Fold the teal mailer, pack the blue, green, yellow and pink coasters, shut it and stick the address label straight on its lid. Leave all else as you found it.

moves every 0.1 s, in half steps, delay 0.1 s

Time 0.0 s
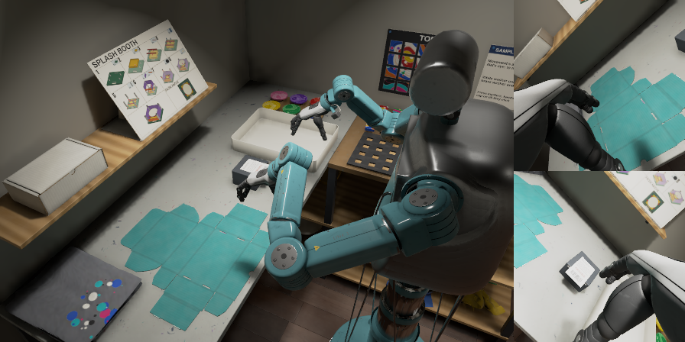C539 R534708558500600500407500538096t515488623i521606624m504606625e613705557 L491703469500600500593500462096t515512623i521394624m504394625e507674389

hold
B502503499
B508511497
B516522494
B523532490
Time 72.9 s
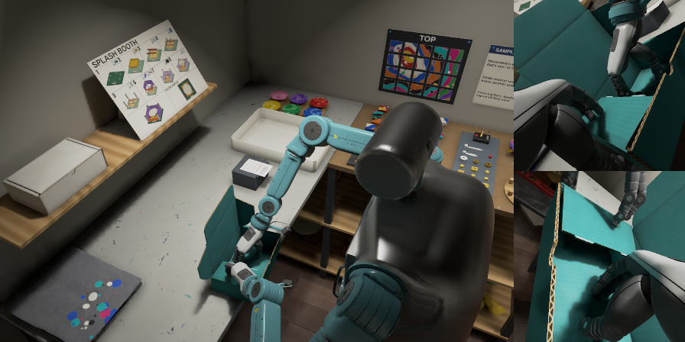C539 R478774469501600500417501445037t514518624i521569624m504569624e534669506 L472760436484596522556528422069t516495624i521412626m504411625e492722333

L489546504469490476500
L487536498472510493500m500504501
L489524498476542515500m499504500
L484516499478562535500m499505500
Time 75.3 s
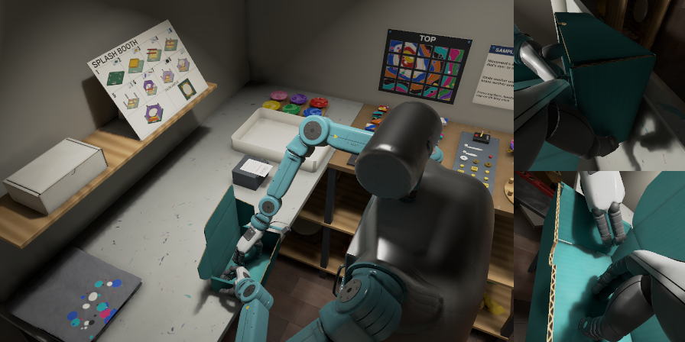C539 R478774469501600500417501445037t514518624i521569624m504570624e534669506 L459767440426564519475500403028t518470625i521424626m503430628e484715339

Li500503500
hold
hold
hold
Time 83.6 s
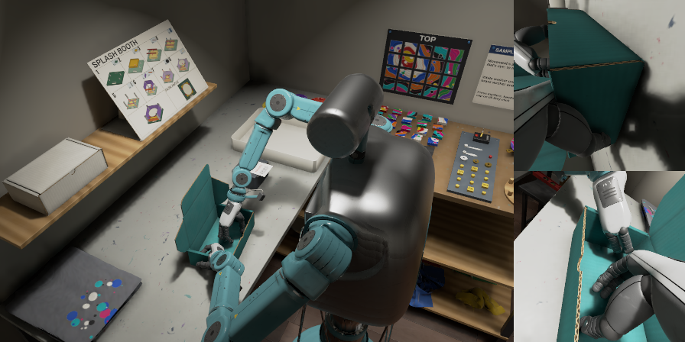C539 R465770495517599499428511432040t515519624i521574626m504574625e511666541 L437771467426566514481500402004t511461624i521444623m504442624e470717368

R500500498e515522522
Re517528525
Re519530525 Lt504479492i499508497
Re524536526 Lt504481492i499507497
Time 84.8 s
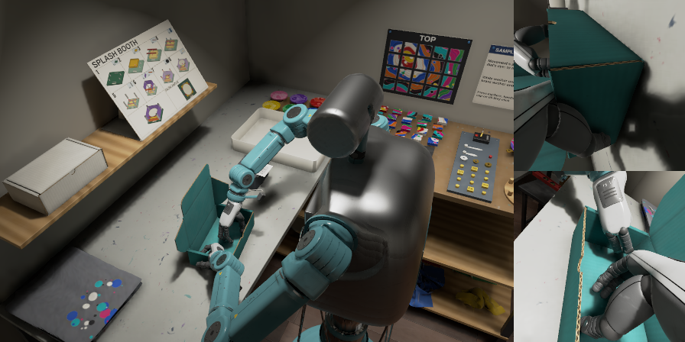C539 R465770495517599499428511432040t515519624i521574626m504574625e526692553 L437771467426566514481500402004t511462623i521444623m504442624e470717368

R500500500 Lt505479492i500508497
Re510518498 Lt504481493i499507498
Li499507497
hold
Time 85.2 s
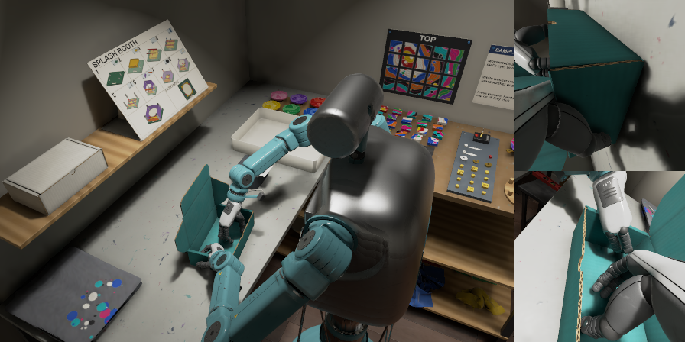C539 R465770495517599499428511432040t515519624i521574626m504574625e530700553 L437771467426566514481500402004t511462624i521443623m505442625e470717368

Lt504478491i499509496m500509496
Lt504482493i500507497m500508496
R490504502499504506500 Lt502491497i500503499m500504498
R475510507501510514500 Lt501500500i501500500m501500500
R465514511504514520500 L500498500t500501500i500499500m500499500
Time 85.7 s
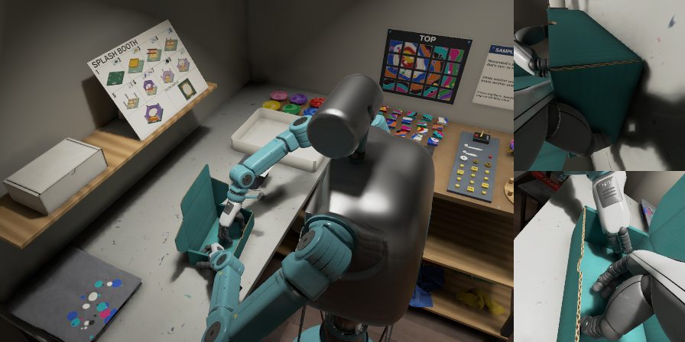C539 R464770495515599498427510433040t515519624i521574626m504574625e531701553 L437771467426566514481500402005t511462624i521443623m505442624e470717368

R465514509504514520500 L500494500t500501500i500498500m500498500
R475516505503510514500 L498480500498500492500t500501500i500498500m500498500
R488522502 L498462500495502476500t500503500i500497500m500497500
R496524503i500501500 L499444494498498460500t502513499i500489501m500491500
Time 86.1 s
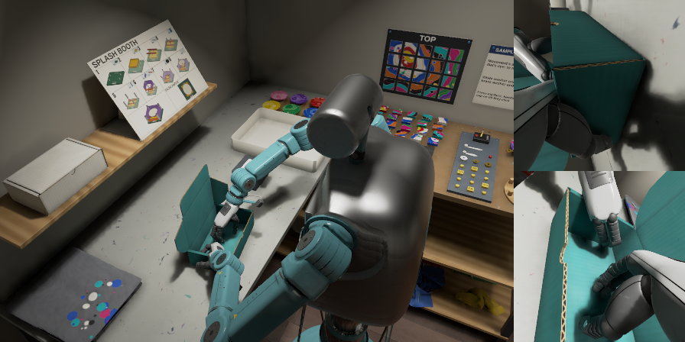C539 R458773497503600500420502440039t515519624i521573626m504574625e531704552 L437770467428568514481500402010t511465624i521441623m505439625e468715367

R503530504502500500500 L503430485505490444500t503517500i500486502m499489501
R505532503i500504501m500502501 L499426465516480436500t503512500
Rt500501501 L492434438525476434500t502505501i500495501
Rt500502501i499506501 L483452424533474442500t501500500i500500501
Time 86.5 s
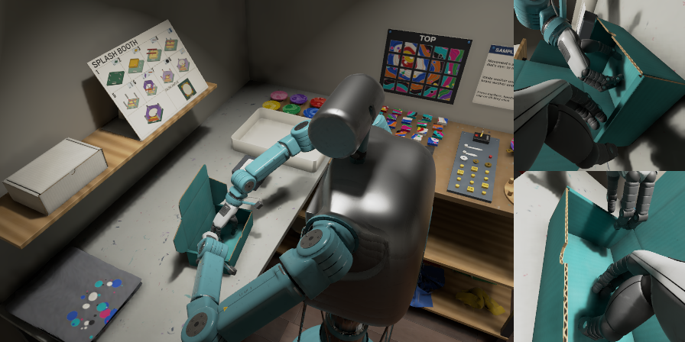C539 R456774497500600499420500440039t515518624i521571625m504572625e531704551 L439757463455588513489509401036t514479624i521428625m504429625e461701363

Rm500503501 L477470425535476458500t501499500i500501500
Ri499507501 L474484432532478467500e527452433
Rt501503500i500508501m500504501 L472490442529482474500
Ri500508501 L462496465524486485500
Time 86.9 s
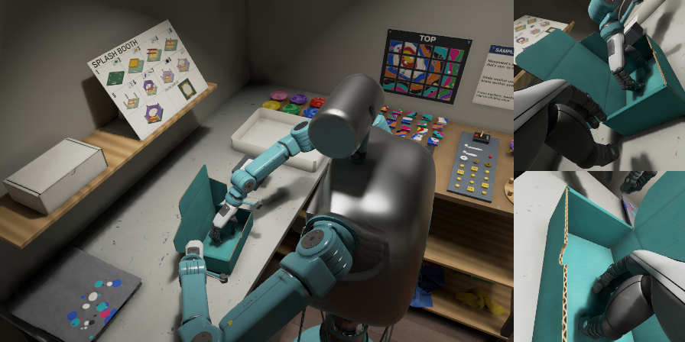C539 R456774497501600500420501440039t515518624i521571625m504573625e531704551 L437749448483594530512532406036t515479624i521428625m504428626e466690346

Rt501503500i500508501 L456502484517490493500
Ri500509501 L454504493513492495500
Rt501503500m499504501 L458504492513494495500e518544498
Ri500509501 L455502501514496497500e510538508
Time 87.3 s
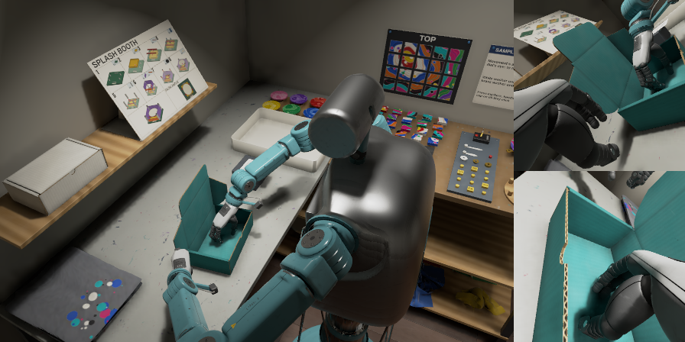C539 R456774497501600500420500440039t515519624i521572625m504573625e531704551 L429749444487590542523544413036t515479624i521428625m504428626e468690343

L444502524510498498500
Rt501503500i500510501m500504502 L444502546506498499500
L471502559
Ri500510501 L505502554
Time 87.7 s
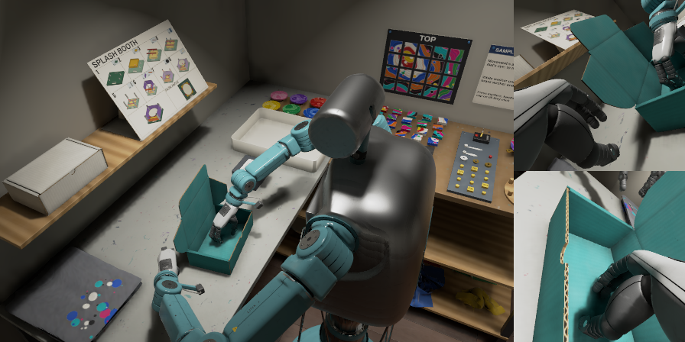C539 R457774497501600500420500440039t515519624i521572625m504574625e531704551 L419748448487587548526550417036t515479624i521428625m504428626e467697349

Ri500510501 L529500531
Rt500504500 L540500508
L549502498
L553502502i500499500
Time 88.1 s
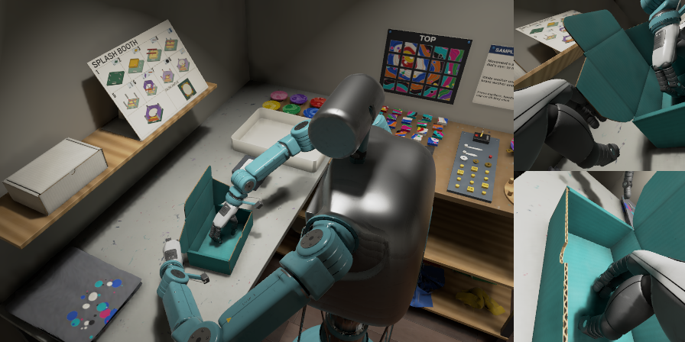C539 R456774497500600500420500440041t515519624i521574625m504574625e531704551 L424748455487587548526550417036t515479624i521428625m504428626e464695351

Ri500508501 L551500512e477444507
Rm499504502 L547500521
L544502534500496498500
L535500544500492498500
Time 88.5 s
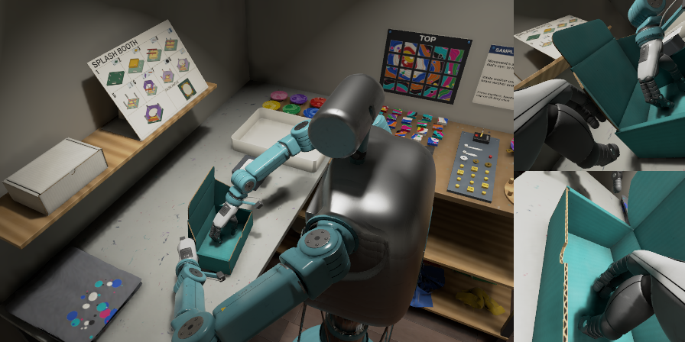C539 R456774497500600500420500440041t515519624i521575625m504574625e531704551 L434748456487587548526550418036t515479624i520428625m504428626e460685352

Rt500505500 L525502552498488500500
Ri500507501 L513502556498484500500i501498501
L502504559498480500500i501498501
Rm500505502 L491504555498478500500m501497500
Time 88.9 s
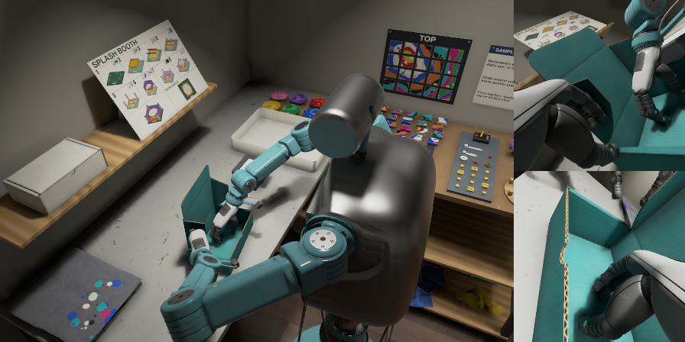C539 R456774497500600500420500440041t515519625i521575625m504574625e531704551 L440748465483587547534550420035t515479624i521427625m504430625e454678364

Ri501506501 L483504546498480500500i500501499m501496500
L479502537498482500500
R505534503t500505500 L482502522m500496501
Ri500505501 L490502510m500496501
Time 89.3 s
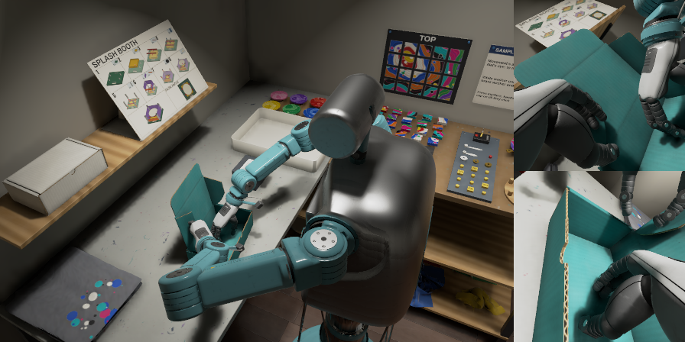C539 R456774497500600499420500440041t515519625i521575626m504574625e531704551 L438748474476587543545549426036t515479624i521428625m505429625e450678376

L493502504
Rm499505501
Ri500504500m499505501 Lm499496500
Lm499496501
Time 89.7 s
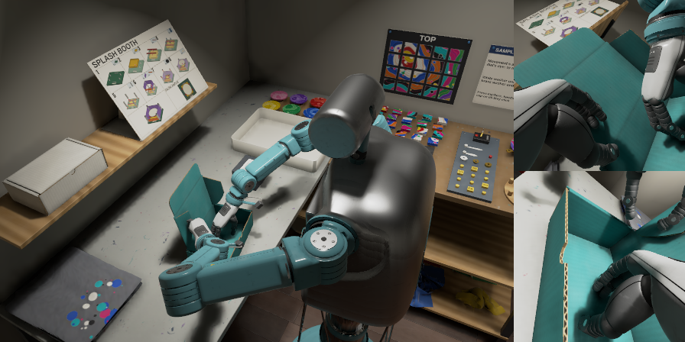C539 R456774497500600499420500440041t515519625i521575626m504574626e531704551 L437748475475587543546549426036t515479624i521428625m505428625e450678378

Rt500505499
hold
Rt500504499i500505500m500505501
R505526503t500497500i500511500m500512501 L505502487500506498500m500499500
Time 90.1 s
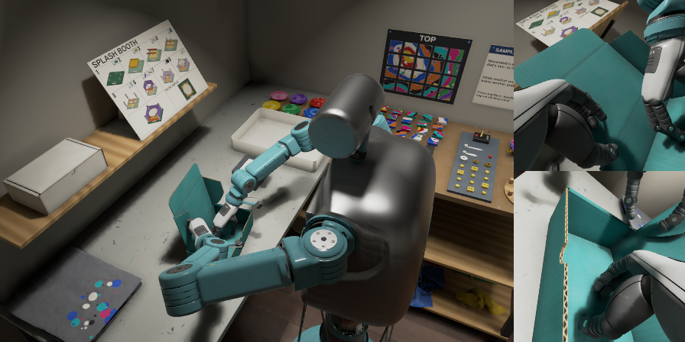C539 R456774497500600499420500440041t515519624i521575625m504575625e531704551 L437748475475587543546549426037t515479624i521428625m504426626e450678378

R505518503500500498500t500490500i500518499m500520500 L516502468500514498500
R505506503t499481500i500526499m500524500 L514502446500520500500
R504490501t499474500i500526497m500530498 L506502429500526500500
R503462495t500471497i500513499m500530496 L505494415495522497500m500501500
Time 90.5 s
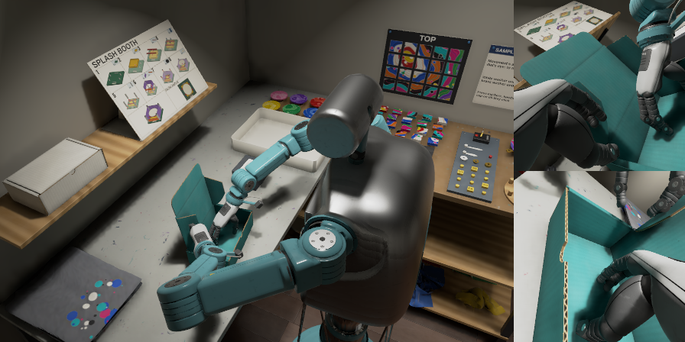C539 R457774497501600499420500440072t515508625i521597625m504593625e532704551 L440748468480587545538549422038t515479624i521428625m504426626e451677370

R501430485t500482497i500503500m500516498 L508484407489514494500
R511408484t500492499i500500501m500500501e496458521 L508476398489506494500
R523402491m500492503e506452529 L502476389491504496500
R552422524t500501501e540458547 L495480383
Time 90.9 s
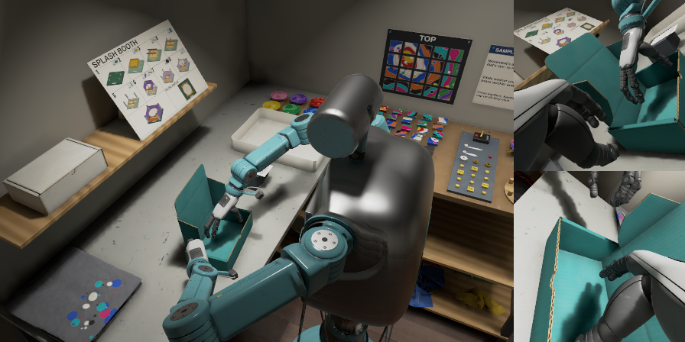C539 R458758495501600499420500440096t515486622i521606624m504612624e532699554 L441744447486590541532543416037t515479624i521428625m504427626e460672350

R580454562m500496501e580466564 L491482384m500501499
R589480588500504500500i500499500e603470565 L488484388498500498500m500501499
R582490596500506500500 L487486394m500501500
R572494604500512498500 L488486409
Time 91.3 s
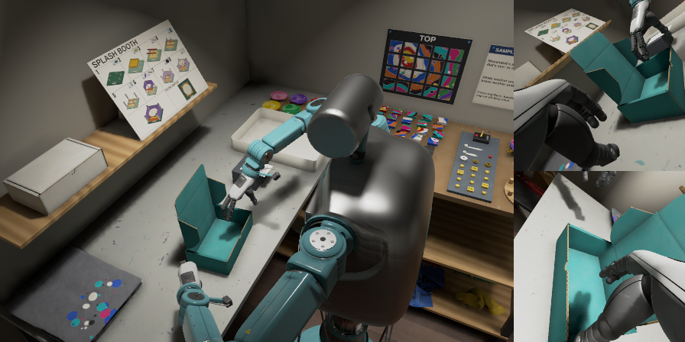C539 R474749508500600500419500442096t515488623i521605624m504607625e546691566 L439740423487591539532541415037t515479624i521428625m504428625e479673329

R566496615500518498500 L490488431
R562496626500528498500 L493494456
R557494631502538498500 L498498482
R553490630502546498500
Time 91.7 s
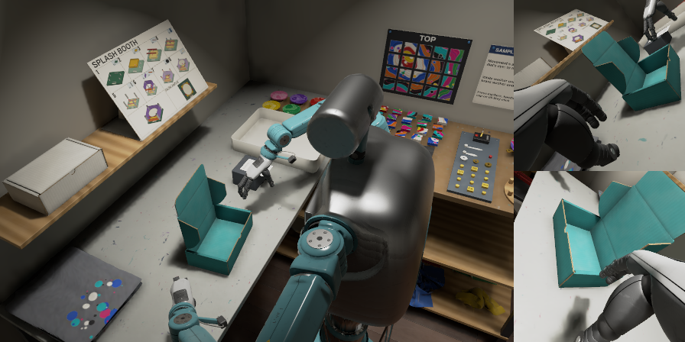C539 R488747532501600499410500456096t515488623i521605624m504607625e570685573 L437738410487591540531542415036t515479624i521428625m504428625e490672322

R553488630500550500500
R553488630500550500500
R553488630502550500500 L500502500
R552488628502550498500
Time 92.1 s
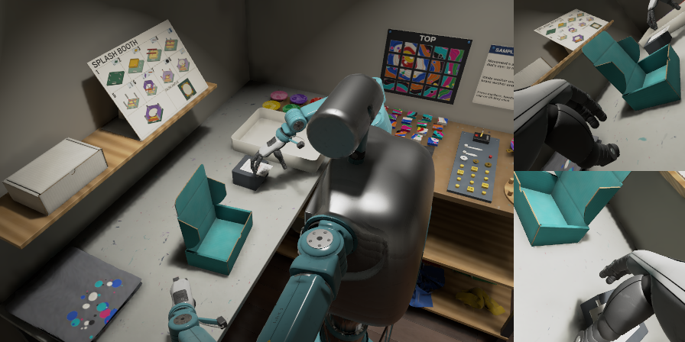C539 R499745560500600499401500490096t515488623i521605624m504607625e589677573 L437738410487591540531541415036t515479624i521428625m504428625e490672322

R556488626502550498500
R571490608502552500500
R594494581502554500500 L500500500
R615498555502556500500e578460464
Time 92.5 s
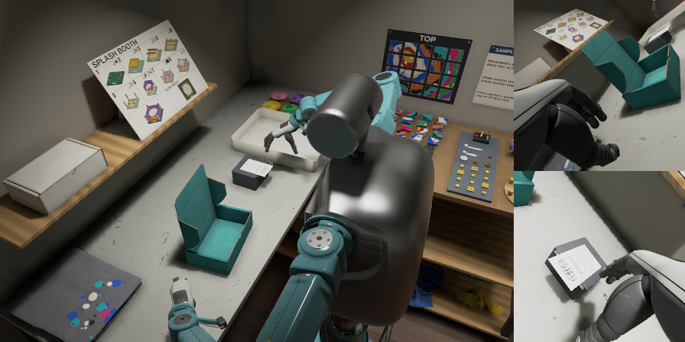C539 R513742584501600499404501527096t515488623i521605624m504607625e601670570 L437738410487591539532541415036t515479624i521428625m504428625e490672322

R628500538502558500500
R636502528500558500500
R639504523500558498500
R637502524500560500500
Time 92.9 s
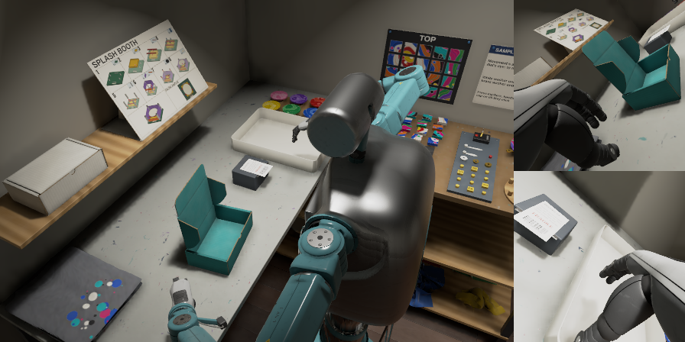C539 R540743592501600500423501564096t515488623i521605624m504607625e618661560 L437738410487591539532541415036t515479624i521428625m504428625e490671322

R638500525500560500500e567484429
R638502525500560500500e561492429
R638502525500558498500e552494433
R637502524500558498500
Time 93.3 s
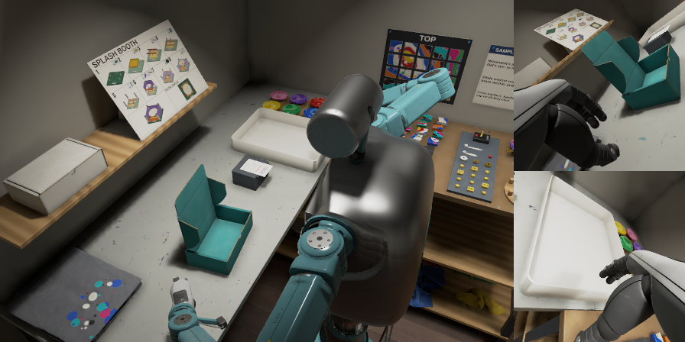C539 R569743597500600499457501590096t515488623i521605624m504607625e633657545 L437738410488591539532541415036t515479624i521428625m504428625e490672322

R633502524500556498500
R616502522502550498500
R587502515502538498500
R551500510500522500500
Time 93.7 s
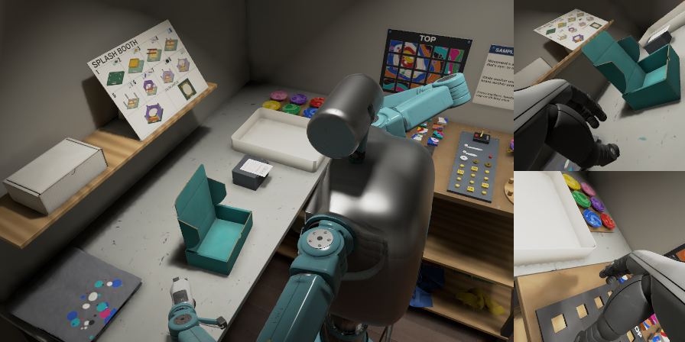C539 R595743601501600500494500600096t515488623i521605624m504607625e640656534 L437738410487591539532541415036t515479624i521428625m504428625e490672322

R521500504500510500500
R506500501
hold
hold
hold
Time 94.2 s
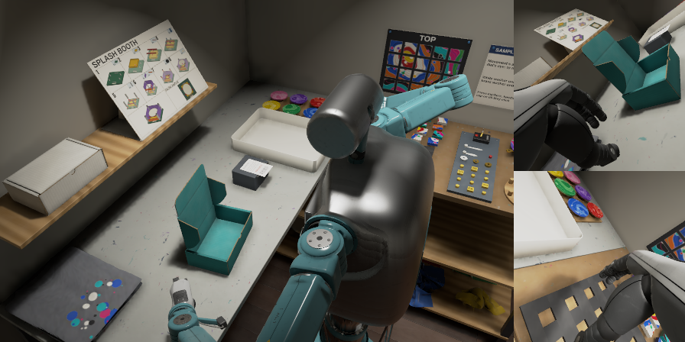C539 R600743602501600500501500600096t515488623i521605624m504607625e641656532 L437738410487591539532541415036t515479624i521428625m504428625e490672322

R498500500
L502500500
R498500500 L504498497
hold
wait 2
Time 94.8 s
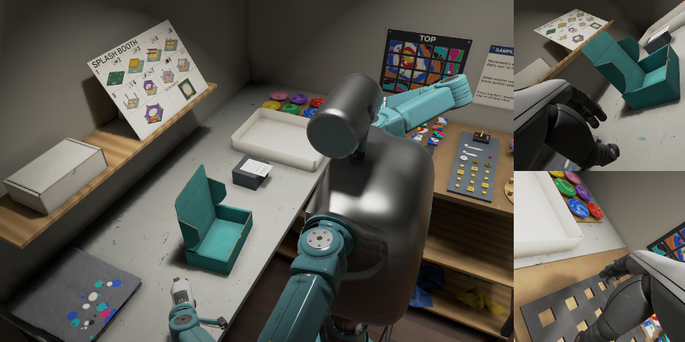C539 R600743602501600500501500600096t515488623i521605624m504607625e641656532 L438738410487591539532541415036t515479624i521428625m504428625e491672322

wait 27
L499498496
L493494473491498496500
L487486445480494492500
L479480414469490488500
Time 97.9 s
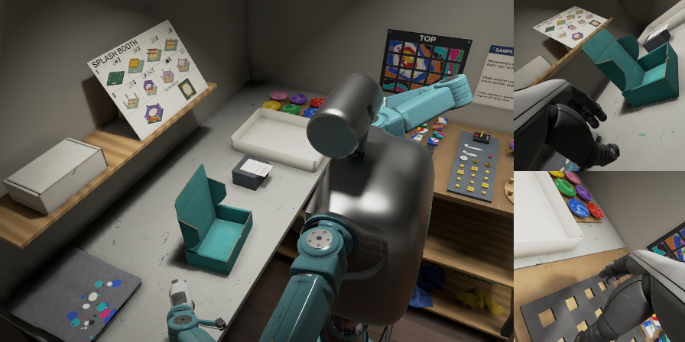C539 R600743602501600500501500600096t515488623i521605624m504607625e641656532 L437737406489593535533537413036t515479624i521428625m504428625e492671321

L473476395463488487500
L475480403465490489500
L482486428474492491500
L491492463487496495500
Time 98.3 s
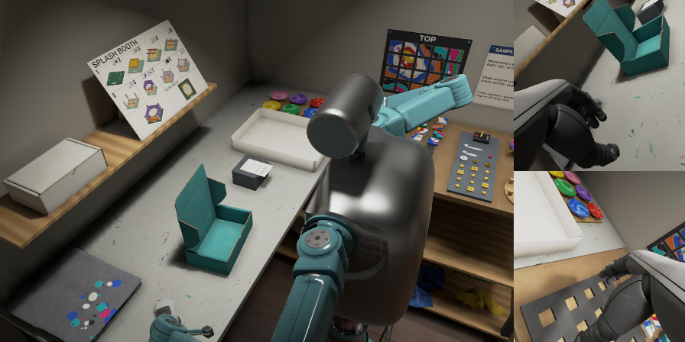C539 R600743602501600500501500600096t515488623i521605624m504607625e641656532 L432733386495599512541513410036t515479624i521428625m504428625e498667319

hold
hold
hold
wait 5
B500497502
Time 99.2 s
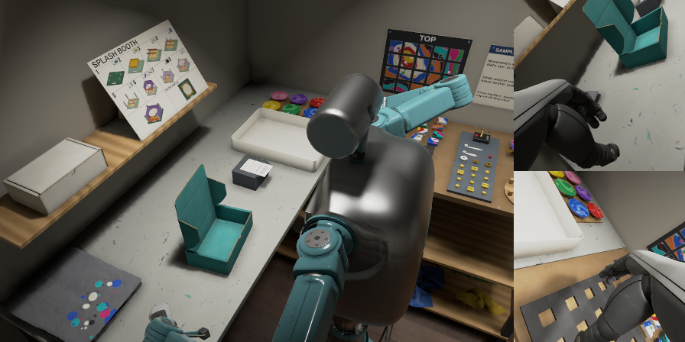C539 R600743602501600500501500600096t515488623i521605624m504607625e641656532 L431732383496600508543509410036t515479624i521428625m504428625e498667319

B502490506
R500500502 B505479511
B509468517
L501498506 B511459522
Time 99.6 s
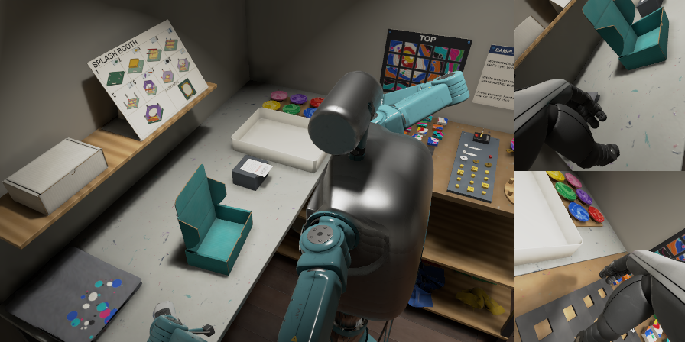C539 R597743609501600500499500600096t515488623i521605624m504607625e640656538 L434733386496600509545509411036t515479624i521428625m504428625e501667322

B513451527
B515445530
B517440533
B518437534
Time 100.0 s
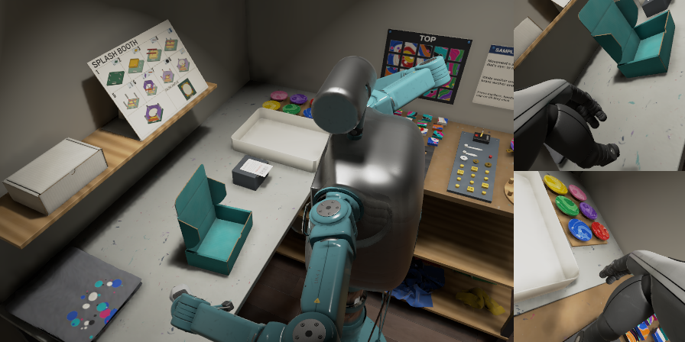C539 R586743634501600500490500600096t515488623i521605624m504607625e636656565 L443732398495600508552509415036t515479624i521428625m504428625e514667339

B518436535
B518437534
B517440533
B515445531
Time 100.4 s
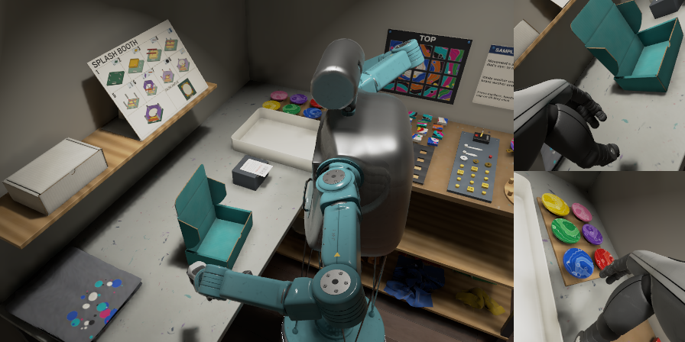C539 R569743665501600500480500598096t515488623i521605624m504607625e626655601 L451732415494600507561509421036t515479624i521428625m504428625e529667364

B514451528
B512457523
B509466518
B506476513
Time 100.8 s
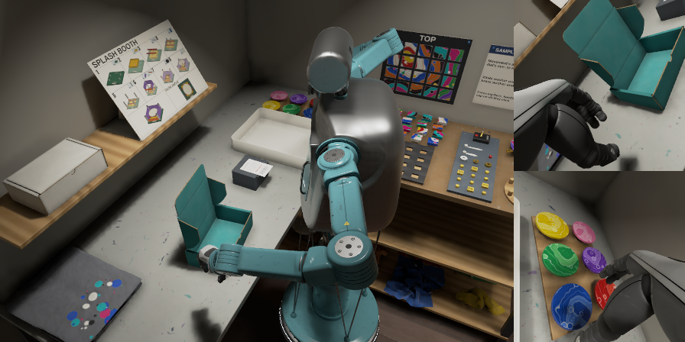C539 R554743687501600500472501596096t515488623i521605624m504607625e615655629 L456732428494600507567509426036t515479624i521428625m504428625e538667384

B503487508
hold
hold
hold
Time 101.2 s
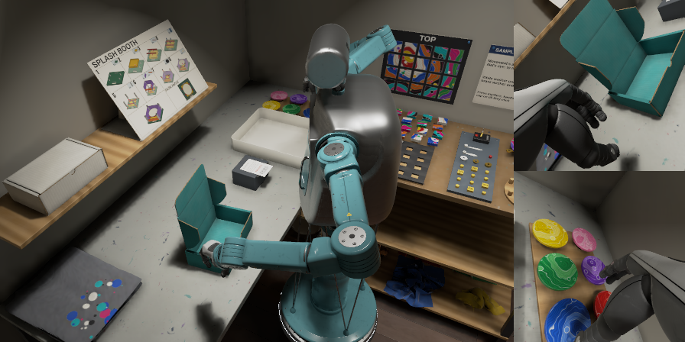C539 R550743691501600500470500595096t515488623i521605624m504607625e611655638 L458732431494600507568509428036t515479624i521428625m504428625e541667391

hold
hold
hold
hold
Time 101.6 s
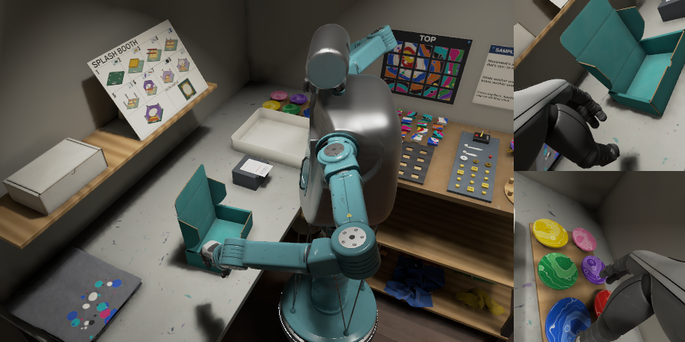C539 R550743691501600500470500595096t515488623i521605624m504607625e611656637 L458732431494600507568509428036t515479624i521428625m504428625e541667390

hold
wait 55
R505526503500498500500
R511554506500494500500
R514572509500492502500
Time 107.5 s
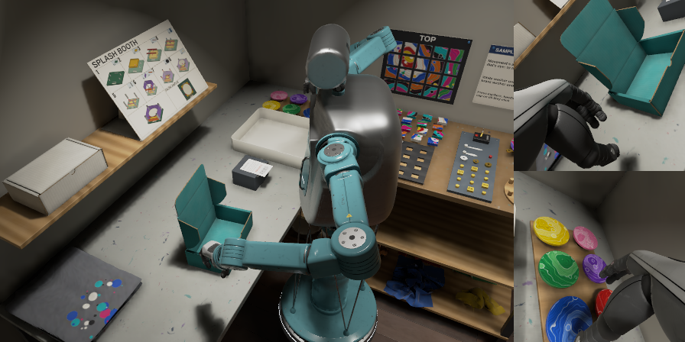C539 R551747691501600500469500595096t515488623i521605624m504607625e611657638 L458732431494600507568509428036t515479624i521428625m504428625e541667390

R514576509500492502500
R511568506
R507556505500496500500
R505546503
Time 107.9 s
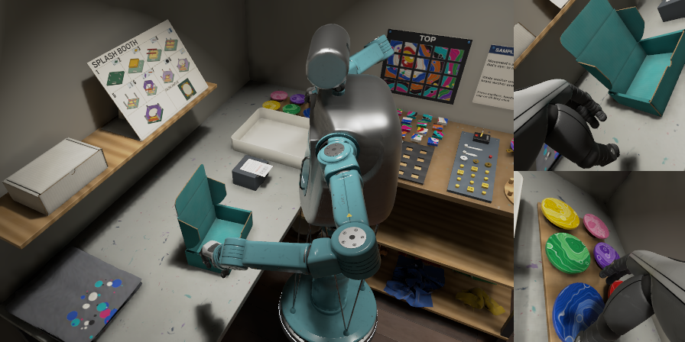C539 R554761693500600500465500594096t515488623i521605624m504607625e610666640 L458732431494600507568509428036t515479624i521428625m504428625e541667390

R502538500
R500524500
hold
R500500500
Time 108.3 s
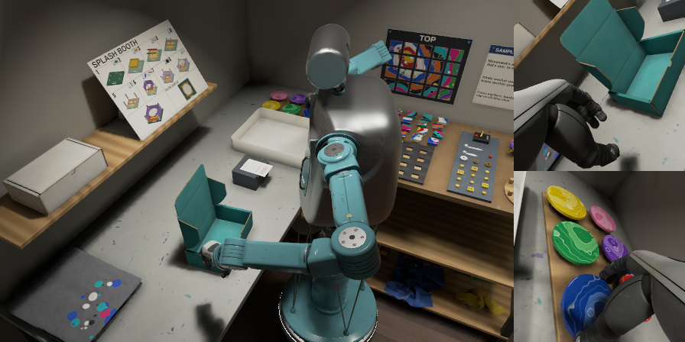C539 R554768693500600500464500593096t515488623i521605624m504607625e609672641 L458732431494600507568509428036t515479624i521428625m504428625e541667390

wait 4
R502500500
hold
hold
hold
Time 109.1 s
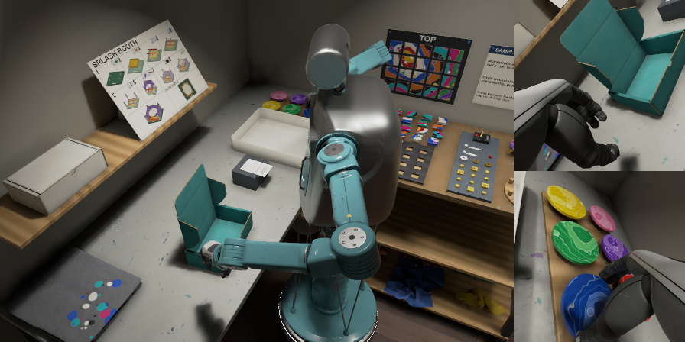C539 R554768693500600500464500593096t515488623i521605624m504607625e609672640 L458732431494600507568509428036t515479624i521428625m504428625e541667390

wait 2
Rt500507501i500494501m500498500
Rt500512501i500487501m500492500
Rt500515501i500484501m500488500
Rt500505501i500497501m500488500
Rt500500501i500500501m500493500
Rt500509501i499492501m501500500
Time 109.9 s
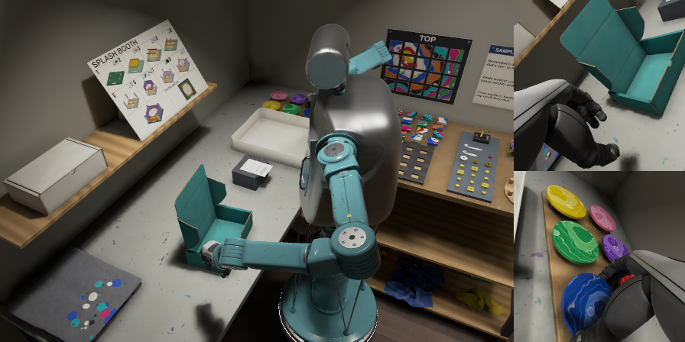C539 R554768693500600500464500593089t515494624i521598625m504597625e609672640 L458732431494600507568509428036t515479624i521428625m504428625e541667390

Rt500516502i499489501
Rt500521502i500488501m500498501
Rm500496500
Rt501518501
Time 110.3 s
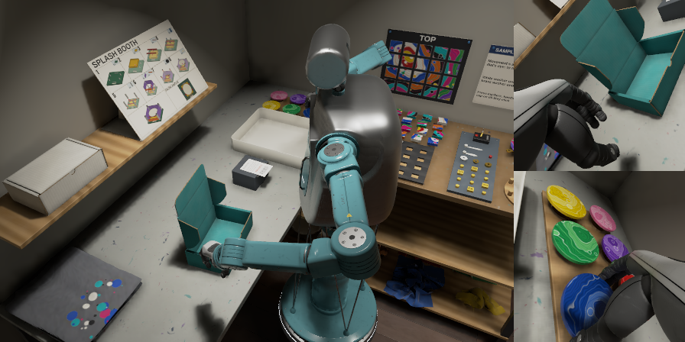C539 R554768693500600500464500593088t514495624i521597625m504599625e609672641 L458732431494600507568509428036t515479624i521428625m504428625e541667390

Ri499487501
hold
R500496500
R500474500
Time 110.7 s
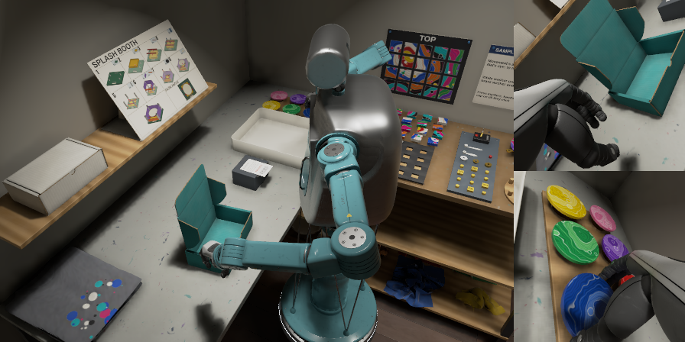C539 R554768693500600500464500593088t514496624i522598625m504598625e609672641 L458732431494600507568509428036t515479624i521428625m504428625e541667390

R500446500
R491418496500496500500
R477404488500492500500
R439428471500480500500
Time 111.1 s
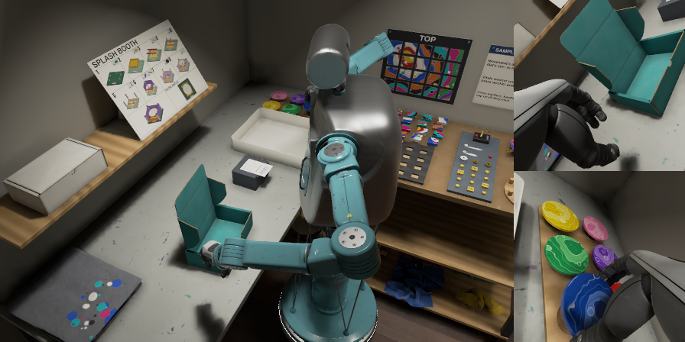C539 R553755693500600500462500593088t514496624i521598625m504598625e610664640 L458732431494600507568509428036t515479624i521428625m504428625e541667390

R401464453500466500500
R376486443500458500500e458506537
R374490440500456500500e451512540
R378492433498454500500t502517502e445512542
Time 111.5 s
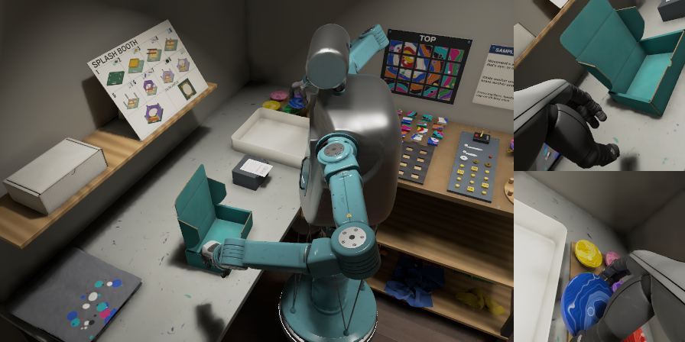C539 R532747683500600500441500581088t514496624i521598625m504598625e605657643 L458732431494600507568509428036t515479624i521428625m504428625e541667390

R385494425498454500500
R391496416500452502500
R400498406500452502500
R405498401500452500500
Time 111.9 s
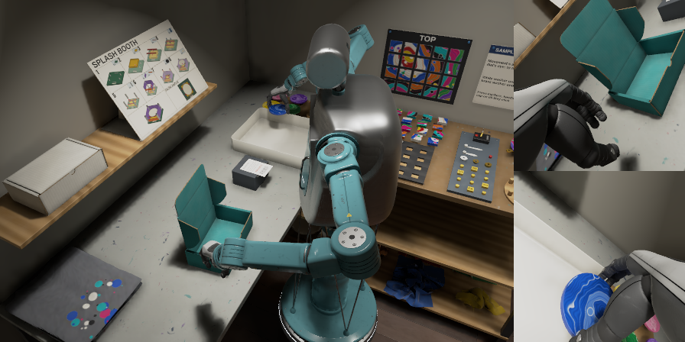C539 R508746667500600500417500556088t515495624i521598625m504598625e593660652 L458732431494600507568509428036t515479624i521428625m504428625e541667390

R405500401500452500500
R404500399500452500500
R408500398498452500500
R423498389498452500500
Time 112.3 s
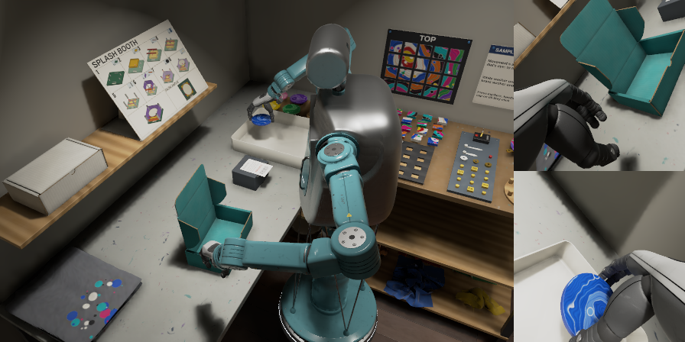C539 R488746646501600500403501524088t515495624i521598625m504598625e577665659 L458732431494600507568509428036t515479624i521428625m504428625e541667390

R439498380500454502500
R456500372500456502500
R467500366498456500500
R471500365498456500500
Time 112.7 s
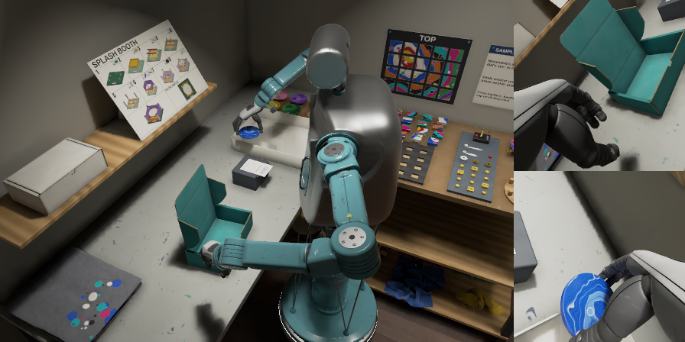C539 R476746620500600501400500491088t515495624i521598625m504598625e559672661 L458732431494600507568509428036t515479624i521428625m504428625e541667390

R473498363500456500500e401532485
R471498365500456500500
R471498365500456500500
R484500367498458500500
